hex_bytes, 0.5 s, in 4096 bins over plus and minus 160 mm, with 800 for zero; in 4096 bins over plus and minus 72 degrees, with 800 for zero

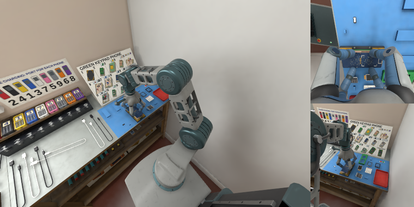R -143 615 481, 0 100 0, 2 0 100, 60, tips 0 -40 158, 40 0 158, 0 40 158, -40 0 158. Base. Camera 664, 0 76 65, 100 0 0

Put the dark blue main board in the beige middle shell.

7FF80683E800800800B778007EA7FB8148007FD8008177FD7F68007FC800800800
